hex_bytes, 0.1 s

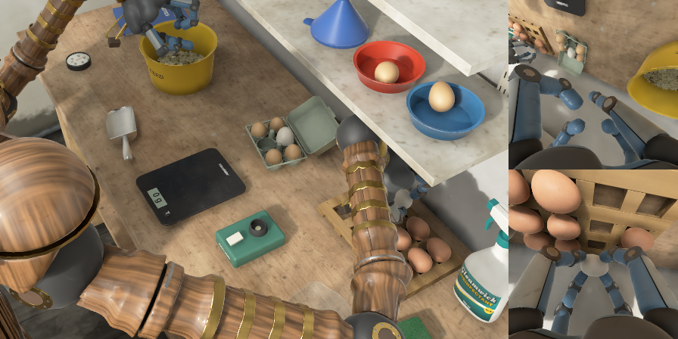R 327 1036 896, 46 86 23, 2 -27 96, 45, tips 0 -32 178, 30 0 177, 0 32 178, -30 0 177. L -151 897 1256, 71 70 -5, -70 71 5, 15, tips 0 0 179, 35 0 132, 0 -34 132, -34 0 132. Camera 1122, 1 73 68, 100 -1 0

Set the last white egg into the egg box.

81284678179878F847D8A8008008008008008008008008008008008008067FD7FF800800800ED5800800800800800800800800800800800800
